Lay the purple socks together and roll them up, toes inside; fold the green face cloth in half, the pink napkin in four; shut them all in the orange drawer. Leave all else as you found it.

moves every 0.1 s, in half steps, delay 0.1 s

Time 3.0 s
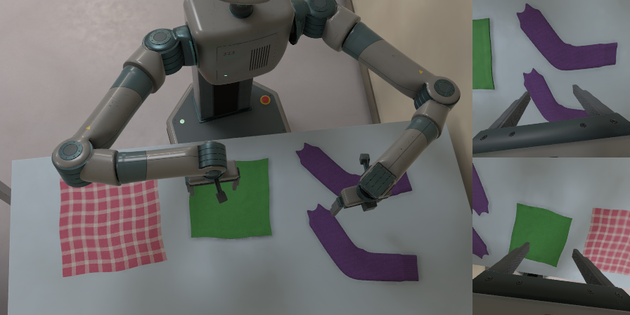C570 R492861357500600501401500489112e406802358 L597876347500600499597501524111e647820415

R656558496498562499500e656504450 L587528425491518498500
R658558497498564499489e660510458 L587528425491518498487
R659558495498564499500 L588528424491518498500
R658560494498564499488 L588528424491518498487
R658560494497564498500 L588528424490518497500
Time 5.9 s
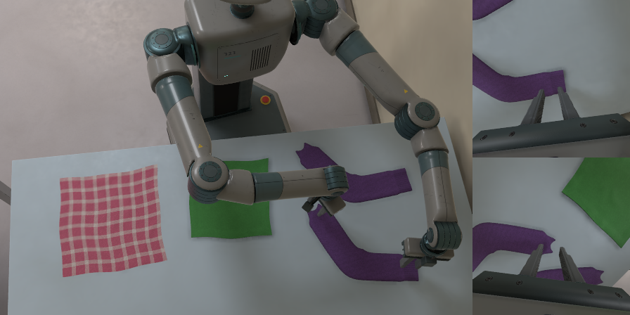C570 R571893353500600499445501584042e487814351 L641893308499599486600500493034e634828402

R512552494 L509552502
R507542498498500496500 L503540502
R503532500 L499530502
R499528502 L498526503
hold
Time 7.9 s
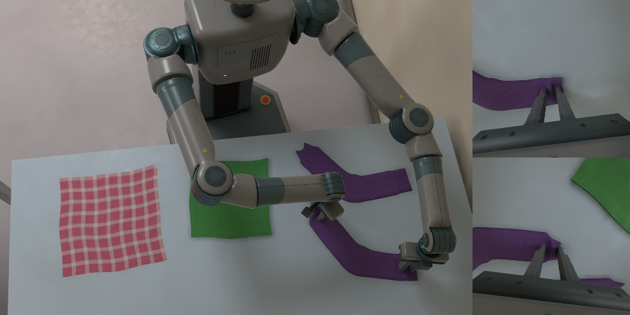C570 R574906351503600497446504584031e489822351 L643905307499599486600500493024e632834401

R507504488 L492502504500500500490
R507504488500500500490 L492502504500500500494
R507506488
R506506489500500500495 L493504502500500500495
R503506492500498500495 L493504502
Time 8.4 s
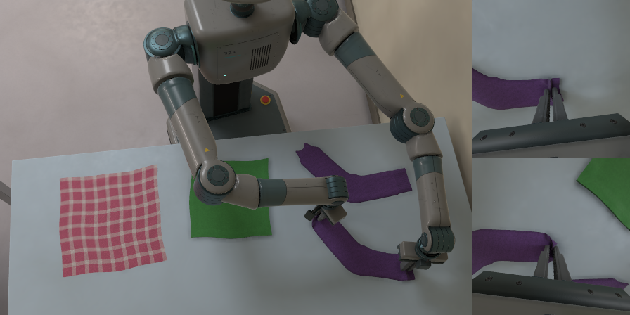C570 R576906348502600497446504584003e491822351 L642905307499599486600500493004e633834402

R501506496
hold
R498502499500500500500 L495500504
R500484500 L495480504
R501460498 L494458505
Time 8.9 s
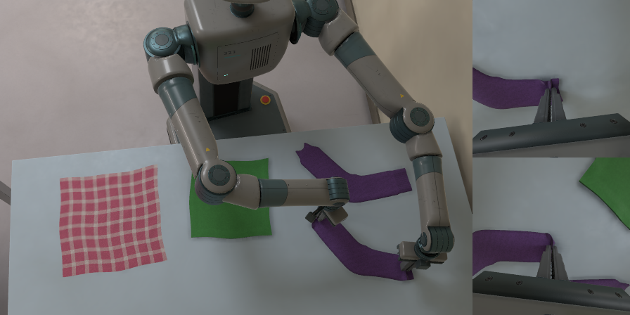C570 R577906348502600497445503584003e491822352 L642905307499599486600500493004e633834402

R503430500 L494428505
R503408500 L492406507
R502398501 L492396507e496446495
R503398500 L492398507e491444488
R501412498 L494410505
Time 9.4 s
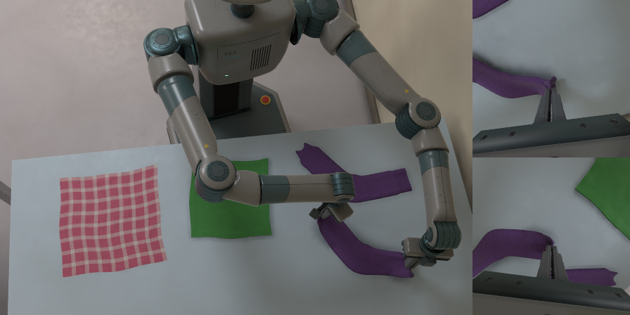C570 R577892347502600497445504584003e491815352 L641891308499599486600500493004e635828403

R501428498 L494428505
R500454500 L495452504
hold
hold
hold
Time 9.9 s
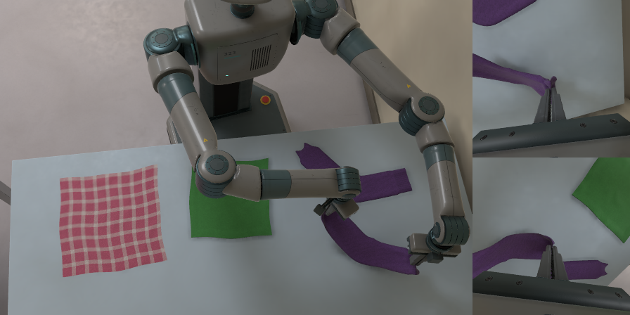C570 R578880347502600497445503584003e491808353 L641880308499599486600500493004e635821403

hold
L498496503
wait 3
R495498506 L497498508
R487498523500498500500 L493498530500496500500
R479498544500494500500 L488500559500492500500
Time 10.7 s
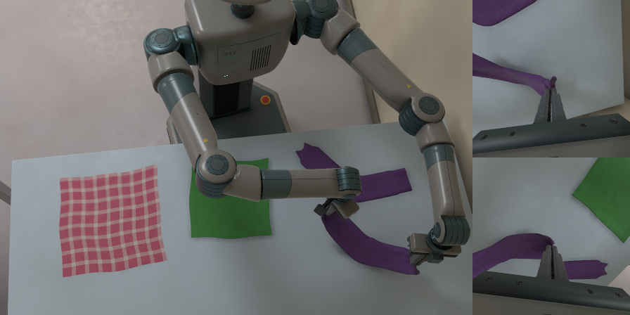C570 R578880347502600497445503584003e491808353 L641880308499599486600500493004e635821403

R468500571502488501500 L480500595500488500500
R461500594502484501500 L475500622500486503500e595512600
R453500608503482502500 L471500641500484503500e595510613
R451500614503480502500e481488495 L469502650502482504500e582508613
R449500617503480502500 L467504656503480502500e575510610
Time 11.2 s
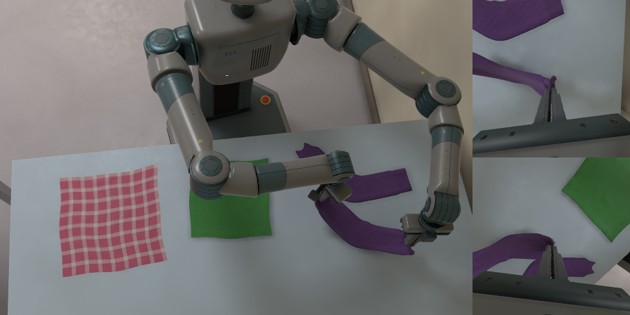C570 R573881360502600498439503579003e487806352 L638880325501599485600499501004e651822419

R449502617503480502500 L470504655503480502500e566510608
R457514616503482502500 L475514652503482502500e557510606
R467526613503484502500 L482528642503484502500
R483546605503488502500 L493548628503488502500
R497562596 L505564609
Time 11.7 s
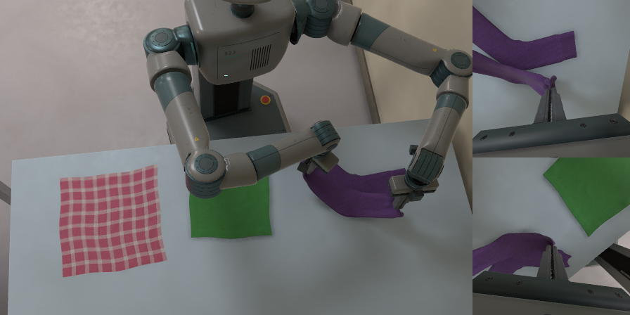C570 R564883382501600499430502571003e486804352 L633882354502599485599500514004e665824442

R510572583 L513572592
R513572572 L516572578
R514564558 L516562565
R511554548 L513552555
R508544539500500500500 L509544547
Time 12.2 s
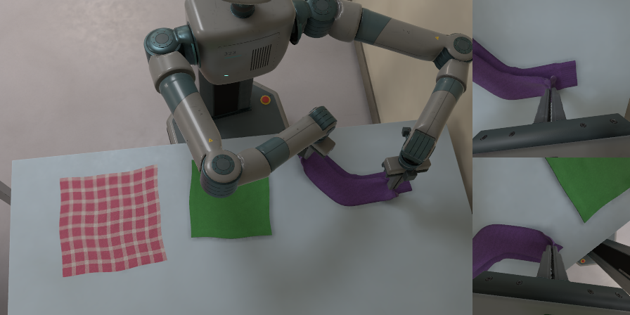C570 R566896399500600500427500569003e495812354 L635896372502599486599501517004e671830458

R506538535 L509538542
R498526529 L516528532
R488514526500500500520 L520514520500500500519
R480504523 L524502511
R480498520500500500540 L522492507500500497528
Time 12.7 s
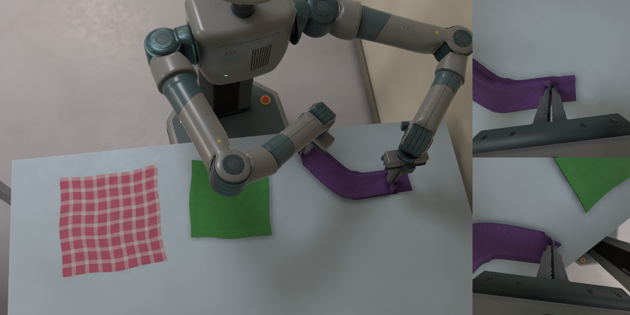C570 R567903405500600500427500569003e500816356 L638903380502599486599501517018e672832466

R482488517500500500523 L518472503
R486478512500500500507 L514450501500500500508
R488464509 L508422496500500500500e501470496
R491456506500500500506 L503402492500500500515
R493454502 L502396491
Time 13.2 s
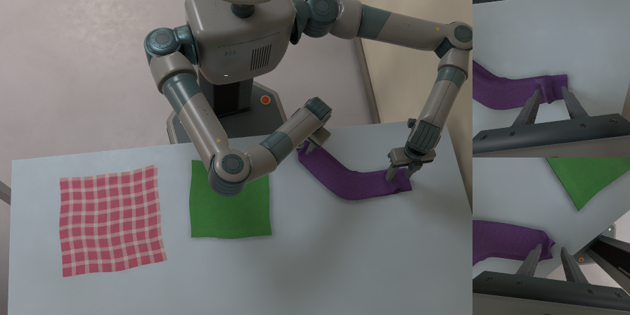C570 R564901408499600500427500569050e500815356 L642897380502599486599500517055e673830468

R493460502 L500408493
R494474501 L498436496
R497484500 L498464499
hold
hold
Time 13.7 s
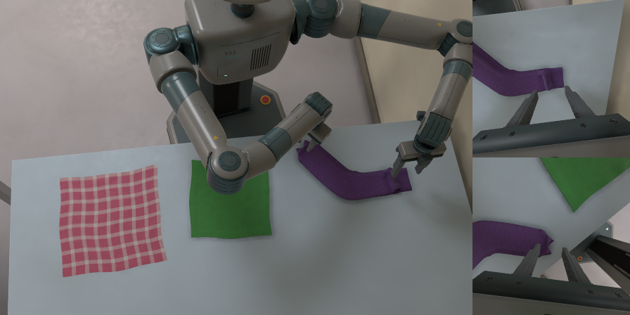C570 R563894408500600500427500569056e499810356 L643882379502599486599500517070e673825466

hold
hold
R507522498495500494500
R515544494491498488495e509520502
R518556493491498488500e512528501
R516552495493498490500e510524503
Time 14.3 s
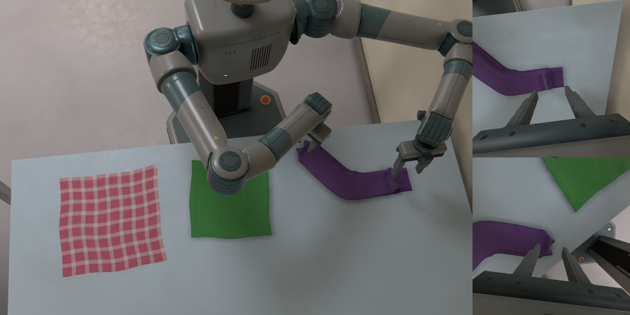C570 R564896408502600498427503569052e499811356 L643881379502599486599500517070e673824466

R510544497e509528502
R504536501
R500522500
hold
R497504500
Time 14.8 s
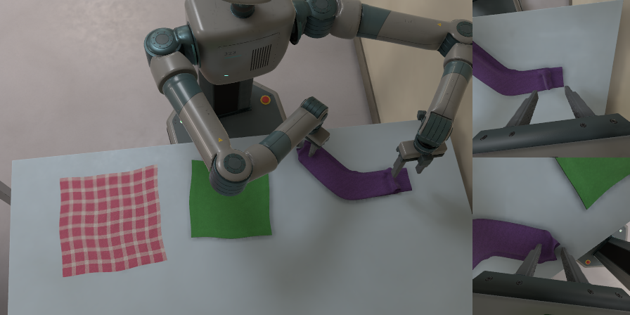C570 R566905407506600495427508568051e501816356 L643881379502599486599500517070e673825466

hold
hold
R501502498 L505490471488512493500
R505502494498500499486 L512480441472526487503
R510502490 L521468403455544473500
R512502487498500499482 L528460381444554465504e501504508
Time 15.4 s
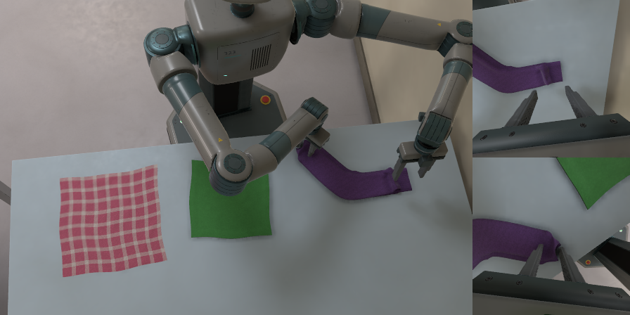C570 R567906406506600495427508568037e501816356 L644880374505597478600497509073e672825466

R512502487 L530448367438562453500e502504507
R508502489500502500490 L528436363436566446503
R508502489500500500490 L520420367435572433500
R508502489500500500492 L513408374436576422500
R507502490500500500492 L502398386439578408500
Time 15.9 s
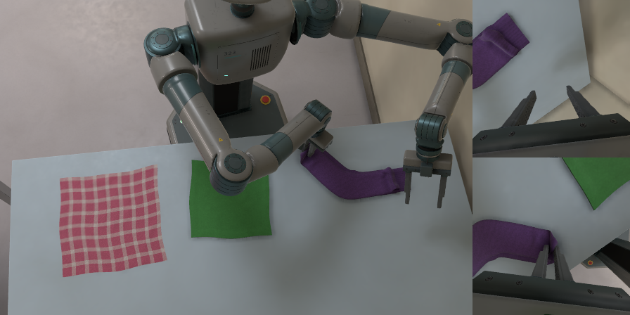C570 R570905404507600494427509568007e501816356 L650869348516576437589461475080e673826467

R504504495500502500500 L491392400443576399500
L477390417448572393500
R498500499502500501500 L467392435452568388500
R502478497503500502500 L458398450456562383500e501506506
R506452492504500505500 L449404464456554379500e500502503
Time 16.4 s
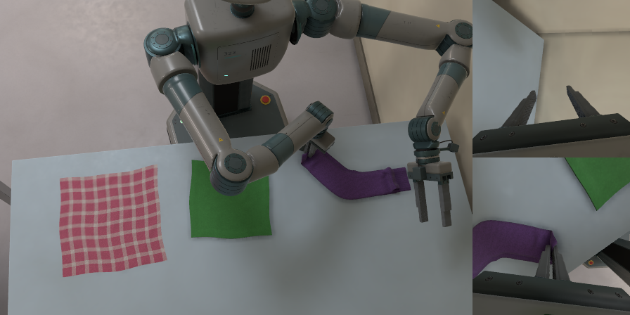C570 R570905403506600495427508568007e501817357 L647849329515536408524408468080e673828468

R512422484505500506500 L440414477459548376500e500504503
R513404477507500508500 L434422488461542373500
R510398460507500508500 L431432498464536372500
R505402441505500506500 L429442504464530369500
R497412415504498505500 L429452511464524369500
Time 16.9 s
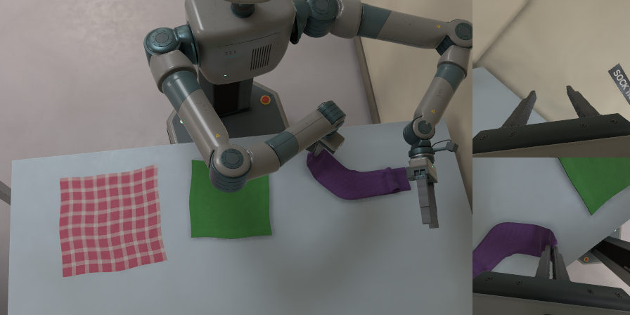C570 R573890398502600498427502569006e500809357 L636833325501503400439421497080e673828469

R493422394 L431460515464518369500
R486430379500496500500 L431468521461512370500
R484434375 L433472522459508369500
R483436374 L436478524458502370500
R484438372500496500500 L439482527456498373500e500502497
